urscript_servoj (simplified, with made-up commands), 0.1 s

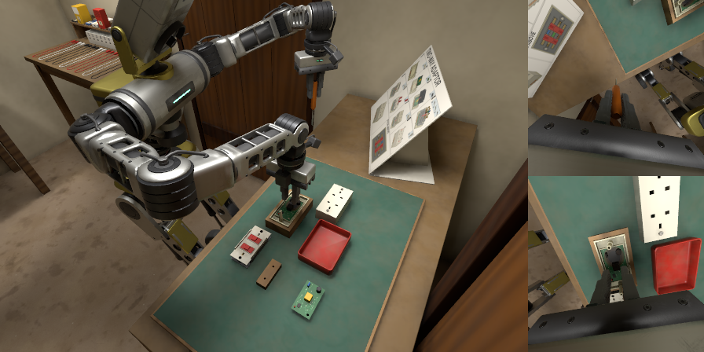R joints 99 22 -101 96 -83 81 -8, 435 -51 90, 0 0 -100, 99 -17 0, 19. L joints 108 55 -84 108 106 -106 4, 400 240 236, 0 1 -100, -79 -62 0, 15. Torso joints 365. Base. Camera 618 -555 668, -33 65 -68, 91 41 -5
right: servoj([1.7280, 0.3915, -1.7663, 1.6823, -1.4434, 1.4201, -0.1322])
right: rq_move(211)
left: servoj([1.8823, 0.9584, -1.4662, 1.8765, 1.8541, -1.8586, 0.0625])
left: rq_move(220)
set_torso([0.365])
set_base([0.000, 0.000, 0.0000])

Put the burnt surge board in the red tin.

right: servoj([1.6922, 0.3896, -1.7886, 1.6825, -1.4809, 1.3864, -0.1262])
right: rq_move(220)
left: rq_move(255)
set_base([0.000, 0.000, -0.0001])
